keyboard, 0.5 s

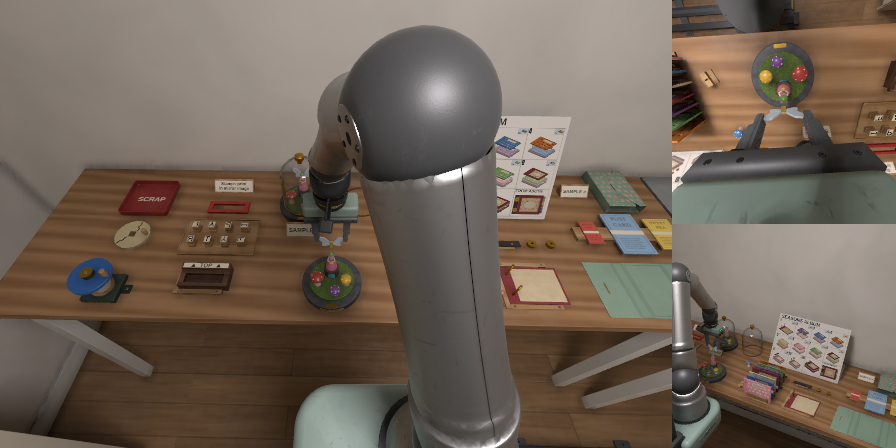R -11 593 436, 0 100 0, -100 0 -1, 55. Base. Head 0 52. Camera 767, 0 78 62, 100 0 0

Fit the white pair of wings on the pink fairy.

> a1 f19 x6
